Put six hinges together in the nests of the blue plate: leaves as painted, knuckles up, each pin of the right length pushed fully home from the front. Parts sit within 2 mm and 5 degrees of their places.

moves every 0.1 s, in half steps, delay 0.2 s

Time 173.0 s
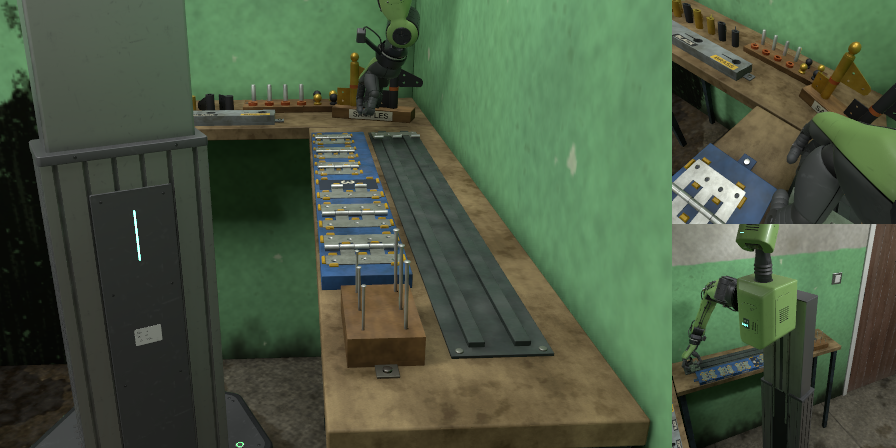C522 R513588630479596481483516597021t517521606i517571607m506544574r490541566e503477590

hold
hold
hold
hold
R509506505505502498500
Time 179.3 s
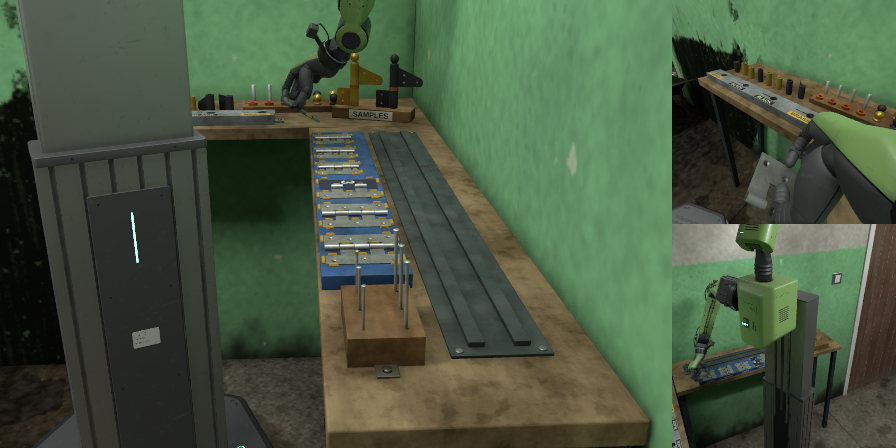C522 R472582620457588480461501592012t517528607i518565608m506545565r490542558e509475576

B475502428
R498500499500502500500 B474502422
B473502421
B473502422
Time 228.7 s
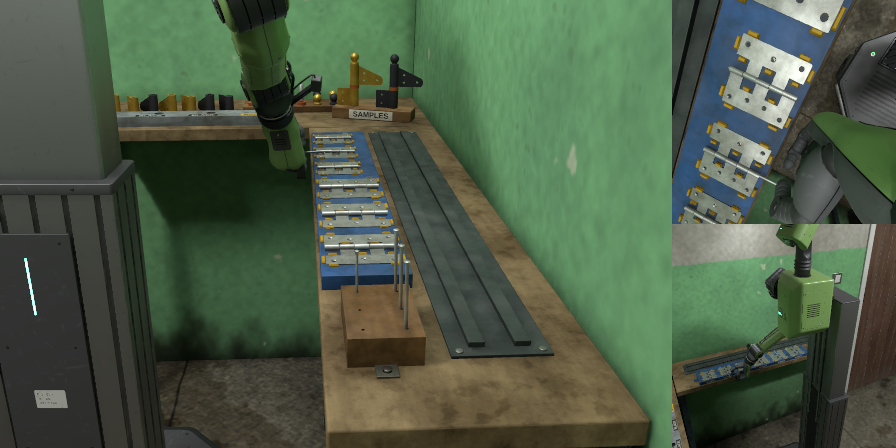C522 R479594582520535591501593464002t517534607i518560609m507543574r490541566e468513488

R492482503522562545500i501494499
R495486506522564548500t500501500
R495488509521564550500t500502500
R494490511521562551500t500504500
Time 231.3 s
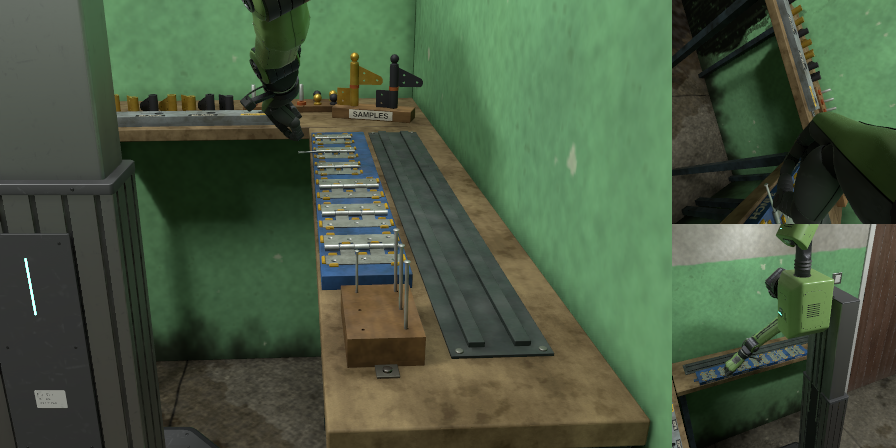C522 R475591586544587524453500588000t517539606i519551607m507543568r490541561e473512492

R502520501
R507514499500502500500t501502499
R512510499
R515504501500502500500
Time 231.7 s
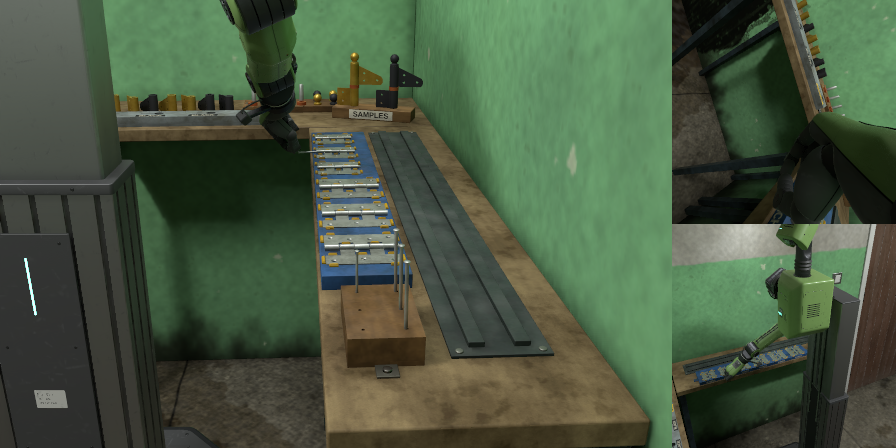C522 R475596586544587523454500589000t517539606i519551607m507543568r490541561e470514493

R521500502500502500500t500502499
R529498501500502500500
R533498501500504500500
R530498502
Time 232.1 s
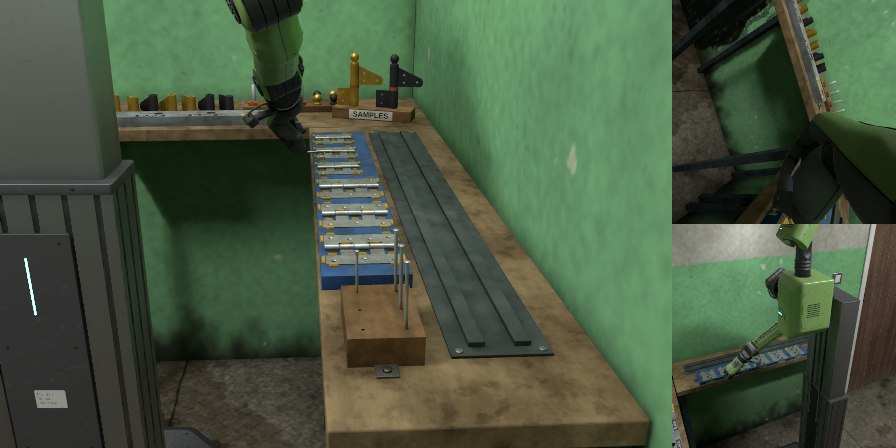C522 R479596587545587522456500590000t517539606i519551607m507543568r490541561e473513494

R526498502500502500500
R520500501500502500500
R512500502
R511502501
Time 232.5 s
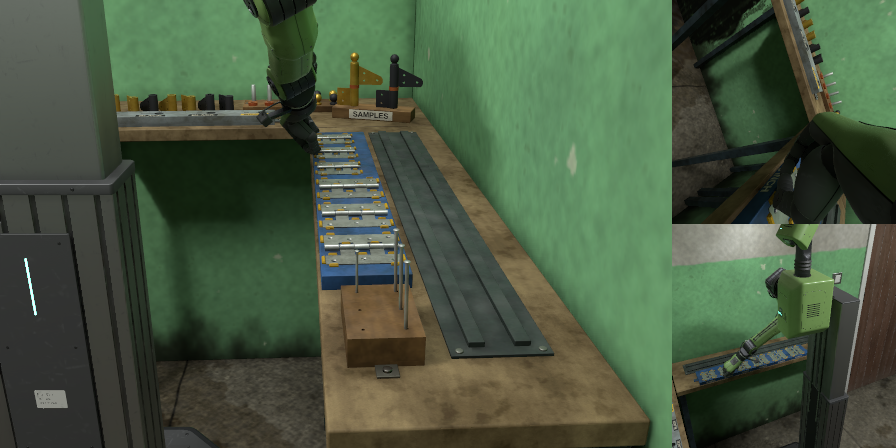C522 R485596587545587522457500590000t517539606i519551606m507543568r490541561e477511496

Ri500499500
R507504499
hold
hold
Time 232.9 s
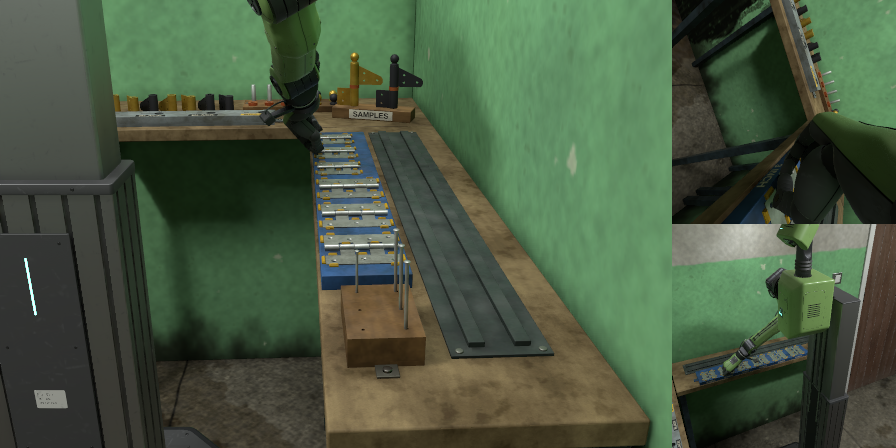C522 R486596587545587522458499591000t517539606i520550606m507543568r490541561e477511496

hold
R498504499
R492502498498500499500
R487492500498498499500
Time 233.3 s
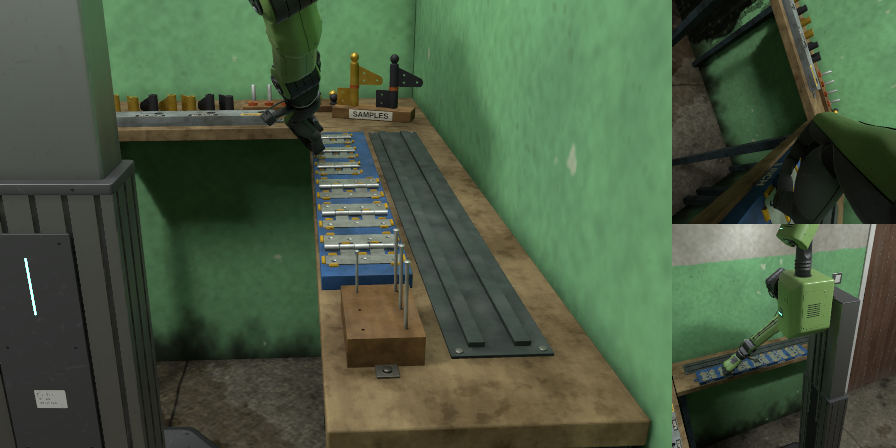C522 R486596587545587522458500591000t517539606i519550606m507543568r490541561e477511496

R485480499500494500500
R495472488502486496500t500499500i500502500m500500501r500500501
R510470476505474494500t500494501i499509501m500500502r500500503
R531476462511454488500t500491501i498512501m500501504r500500505
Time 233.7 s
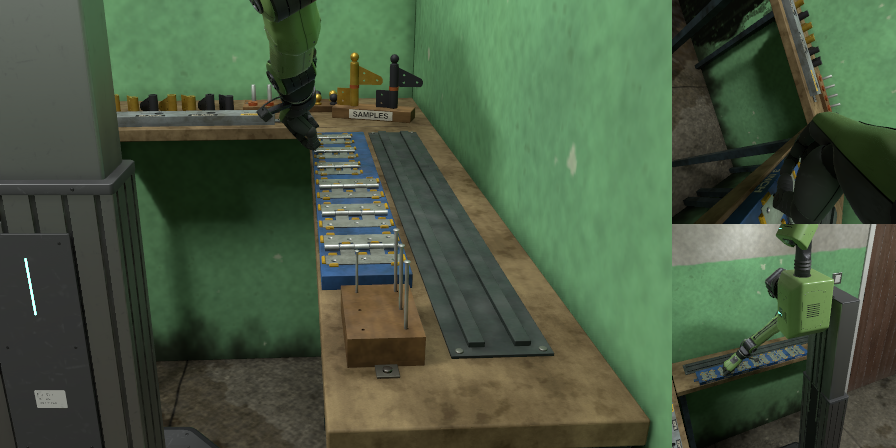C522 R484592586545586524453500588000t517539606i519551607m507543568r490541561e479508494

R548484451516438482500i498511501
R556484446521434482500i499506500m500500502
R556478446523436483500t500499500m499500502
R555472447524442481500
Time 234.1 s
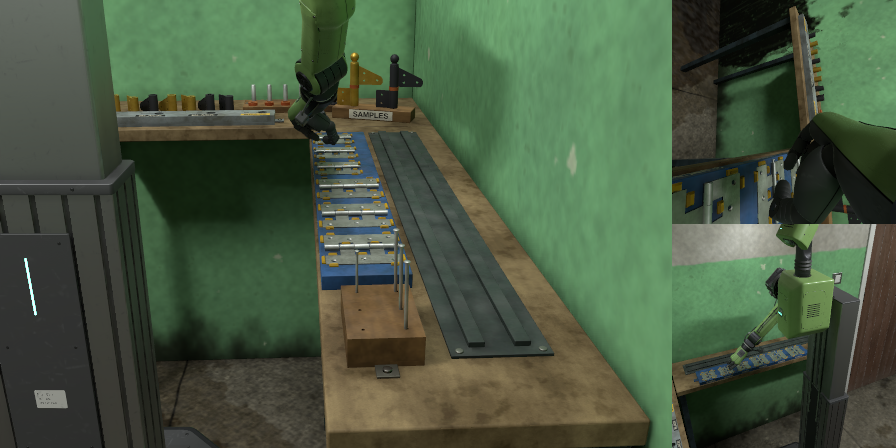C522 R493587577539576551421499562009t517530607i518564608m507544572r490541566e492494492

R552466448525446482500m500500502
R552458444525448482500
R555452438526450480500
R552450439527458483500
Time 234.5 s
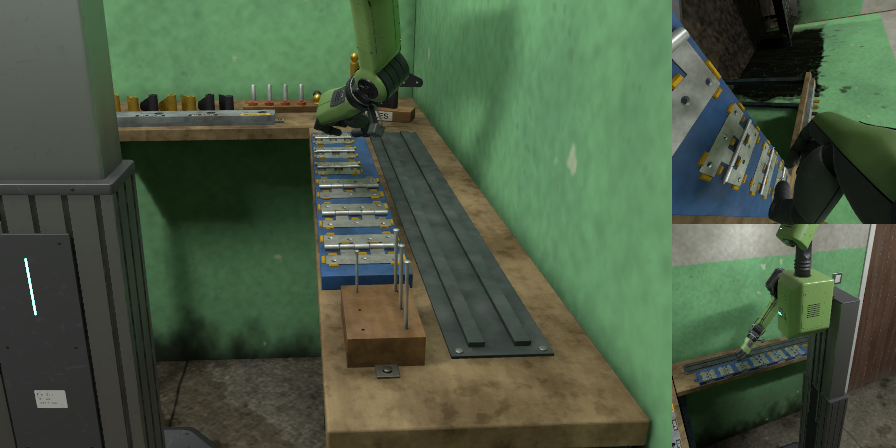C522 R504579566522560577403504524009t517530607i518564608m506544574r490541566e500484495

R545452444526464484500
R534460457521474486500
R525472470515484490500
R512486486509492496500
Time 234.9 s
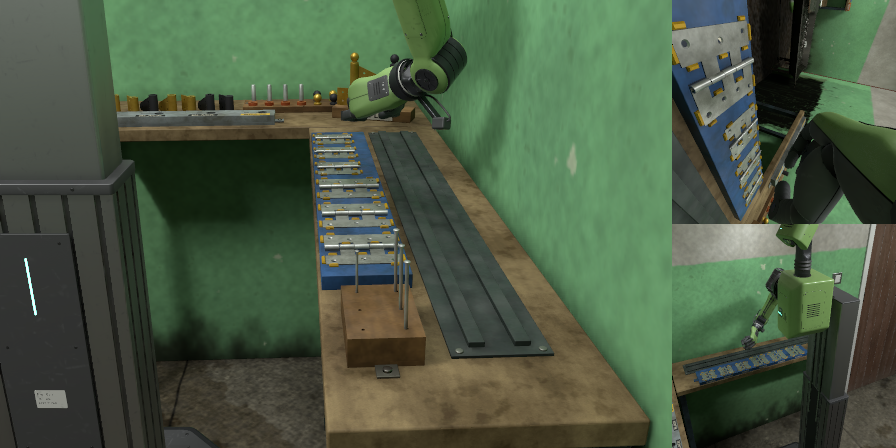C522 R513569554505543590401515498009t517530607i518564608m507544574r490541566e503479497

hold
R500500500
R500500500500500500500
R498502504t500504500i500497500
R487510511495506502500t500505500i500496500
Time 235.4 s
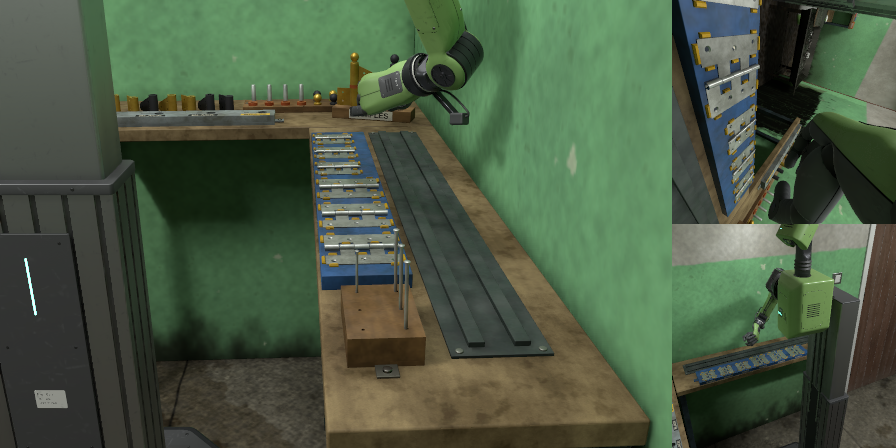C522 R515567552503540592402517495009t517530607i518564608m507544574r490541566e503479497

R476522524489512508500
R463532537485518512500i500496500
R450542548479526514500i500496500
R438546558474536516500t500501500i500496500
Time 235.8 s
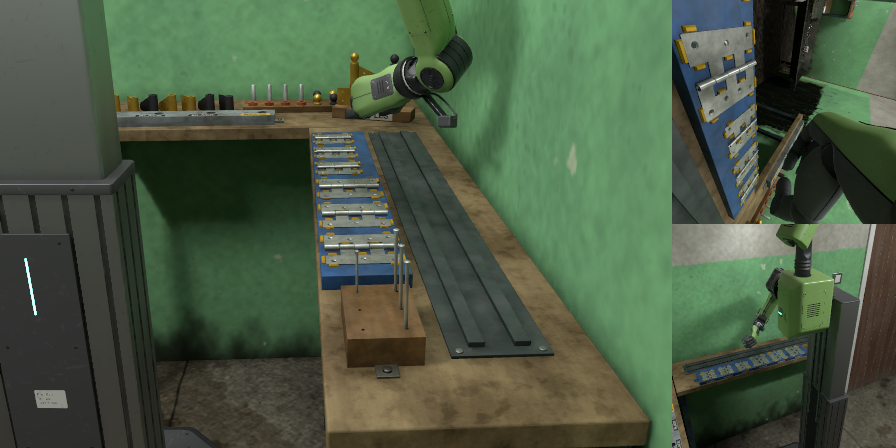C522 R510571557508546588401512502002t517535607i518560608m507544574r490541566e502480496

R433546564472546519500t500502500i500496500
R430538565472550519500t500502500i500496500
R433530560474552520500t500503500i500496500
R432522557474558520500i500496500
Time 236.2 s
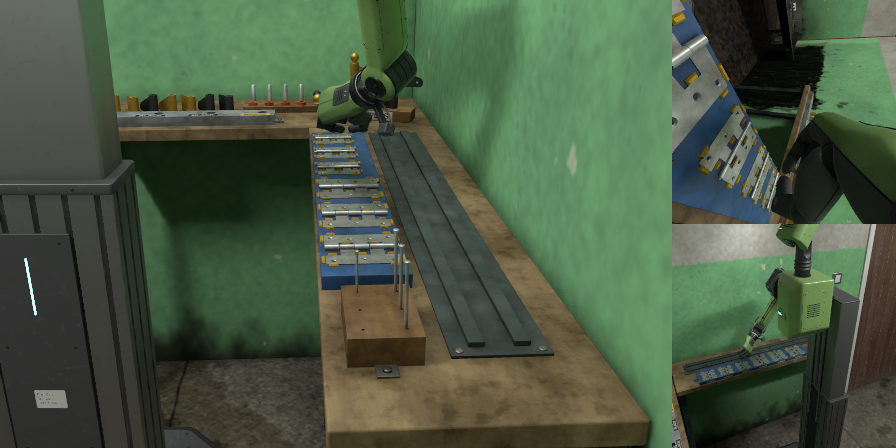C522 R497582570526565572406502533000t517537607i519556608m507544574r490541566e498486493

R433516555475564521500t500504500
R438508549478564520500t500504499i500498499
R446502544480558517500t500500499i500499499
R457500534485546512500t501503497i501496497m500500499r500500499
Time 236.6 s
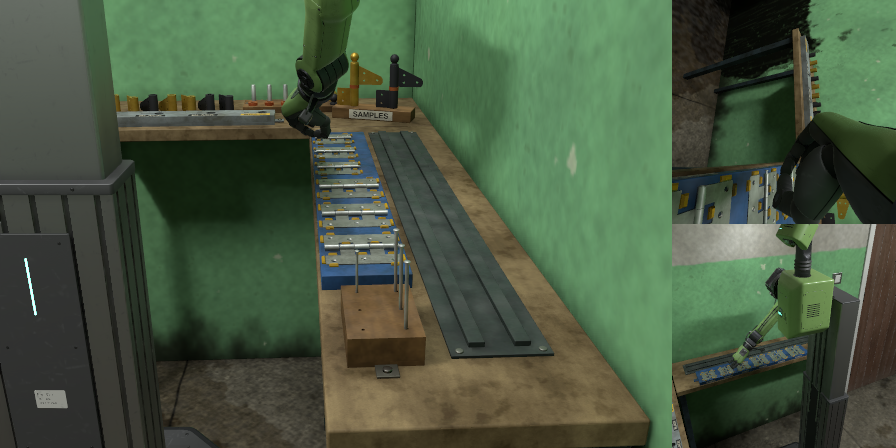C522 R483586581541581542430498572000t517540607i519553609m507544574r490541566e488498490

R472500524490534511500t501502498i501497498m500500497r500500497
R485502510495518506500t501506497i501493496
R496500503t500502499i500498499m500500497r500500497
Rm500500497r500500497
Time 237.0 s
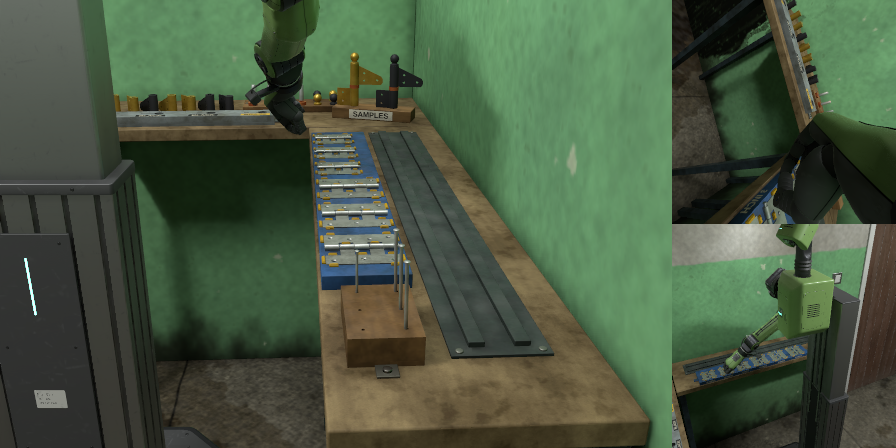C522 R476586586543587524452500588000t518540606i519551607m507544572r490541564e479507492

Rt500501499m500500497
R501502498m500500497r500501498
R506510501500502500500
R512518502
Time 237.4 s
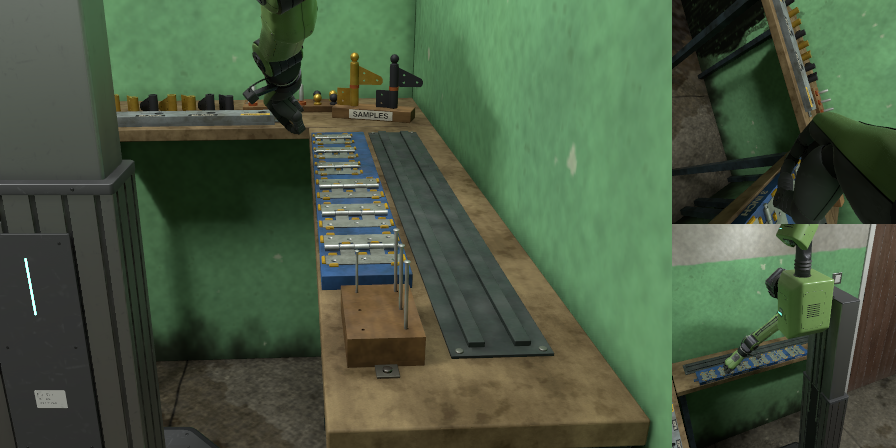C522 R477586586543587524452500588000t517540606i519551607m507544569r490541561e479507492

R521528502500504500500
R526534502498506499500
R524532501498506499500
R517524502500504500500
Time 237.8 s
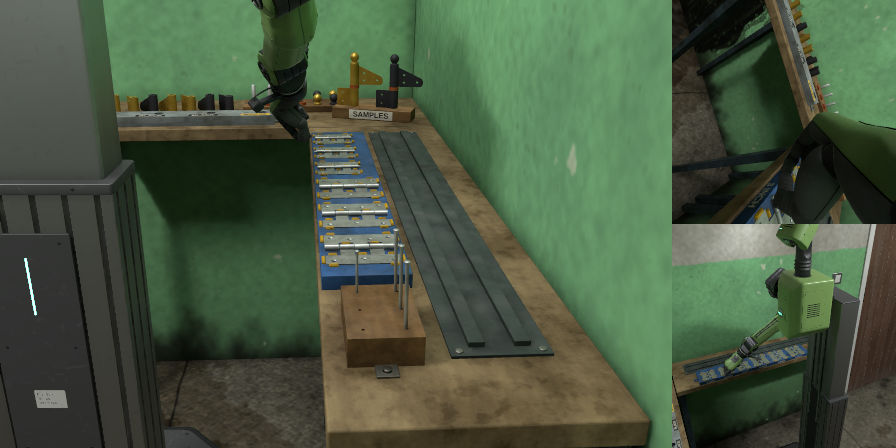C522 R481592586545587522455500589000t517540606i519551607m507544568r490542560e477510493

R512516499
R509512500500502500500
R511506501
R512502502500502500500
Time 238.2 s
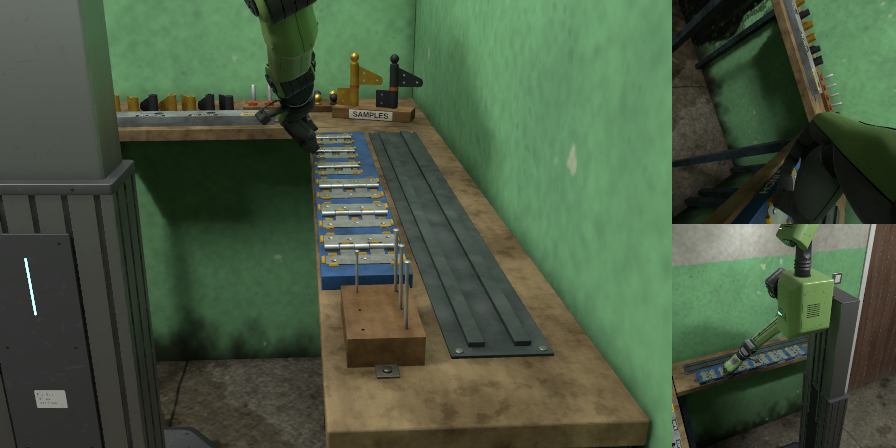C522 R484596586545587521457500590000t517540606i519551607m507544568r490542560e476512495

R512500502
R508500502
R504500500
hold
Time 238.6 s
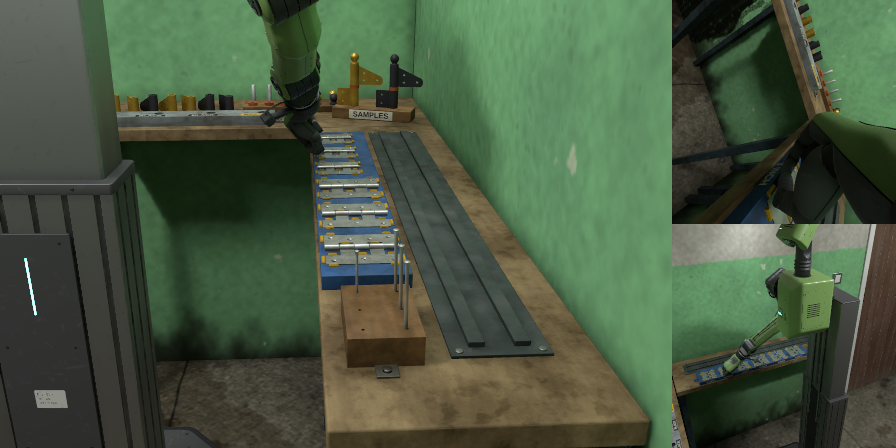C522 R486596587545587521458500591000t517540606i519551607m507544568r490542560e477511496

Ri500499500
R502500501
hold
R500500500
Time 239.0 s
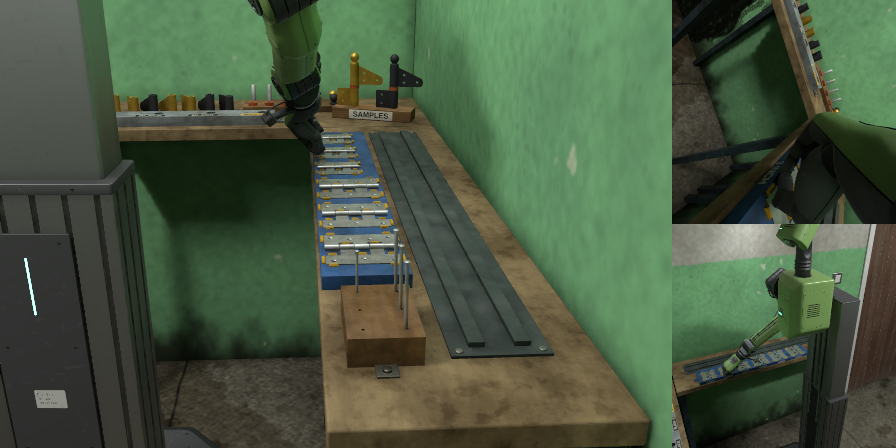C522 R486596587545587521458500591000t517540605i519551607m507544568r490542560e477511496

R494498499
R488490501500498500500
R483480498500496500500
R491474491501488498500t500499500i500501500m500500501r500499501
R504470479503480495500t500495501i499507500m500500502r500499503
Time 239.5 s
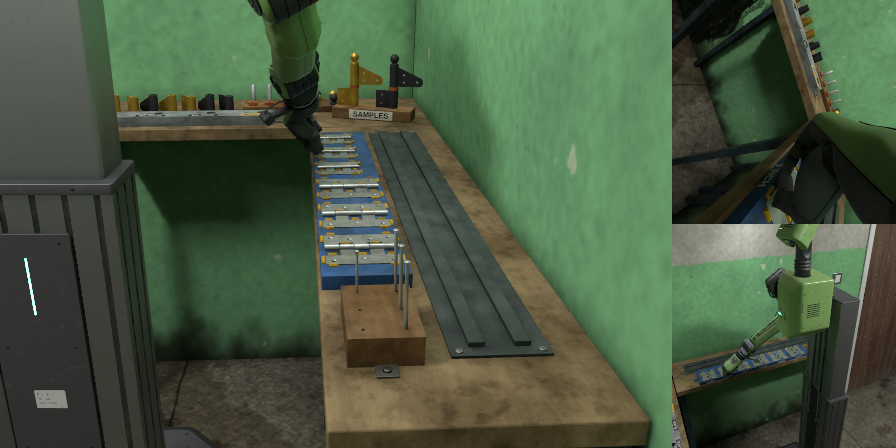C522 R485595587545587522457500590000t517540606i519552608m507544568r490542560e478510495

R523476460507462490500t500492501i499511500m499501504r500499505
R543484444514444487500t500491502i498511500r500499505
R553486437516436486500t500494501m500500502
R555482438518438487500t500498500m500500502
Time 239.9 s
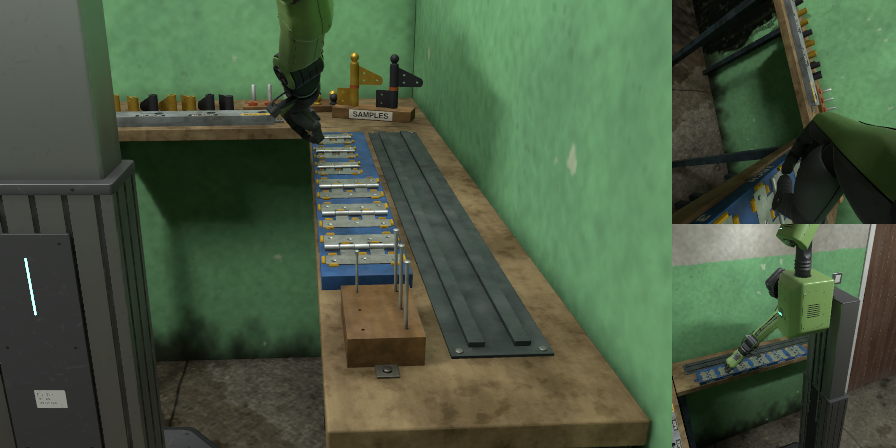C522 R487589581544583535438500578003t517534606i518560608m506544570r490541564e489498492

R553476442521442486500i500501500
R551468441521446486500m500500502
R551462437521448486500
R551456432524450485500m500499501
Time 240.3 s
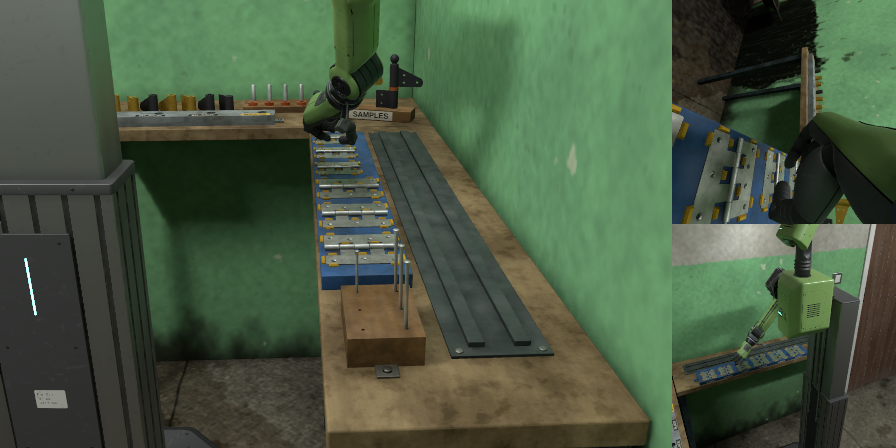C522 R499584568529572563409500542009t517531607i518564608m506544573r490540566e499485494

R550454434524456485500
R546454438523464487500
R537460451519474490500
R527470466514482491500
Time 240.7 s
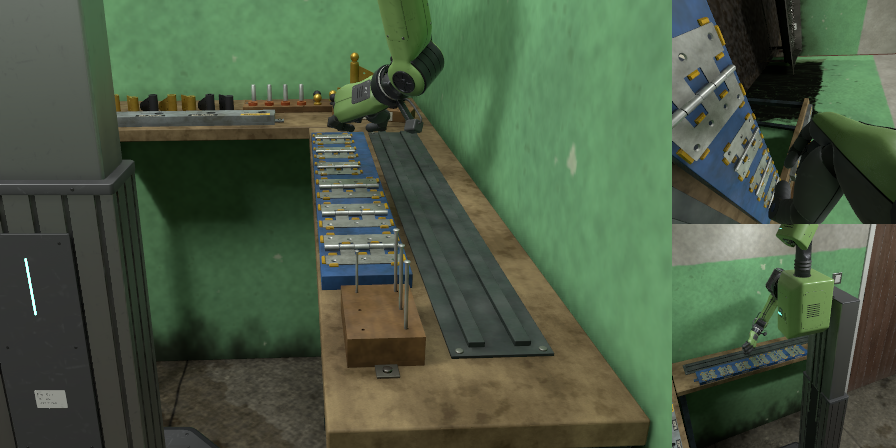C522 R509574555510557581401506508008t517531607i518565608m506544574r490540566e503478496

R515482481509490496500
hold
hold
hold
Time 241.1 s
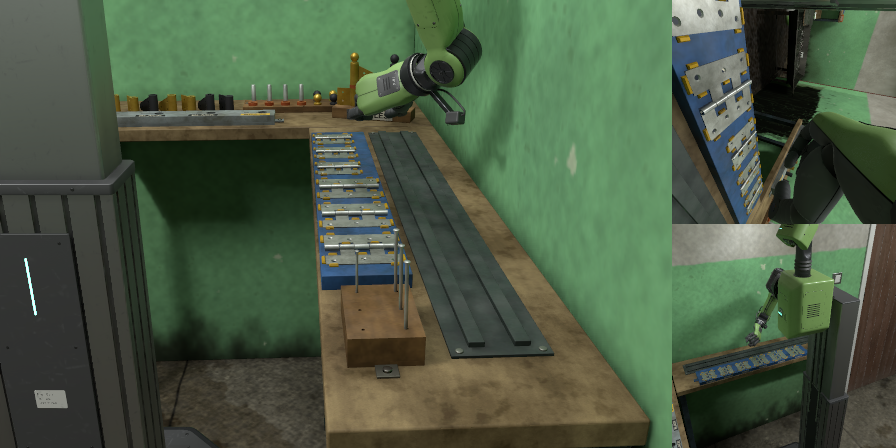C522 R514568548503550587401511497008t517531607i518565608m506543574r490540566e504477496

hold
hold
R497500501
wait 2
R500500500
B497500495
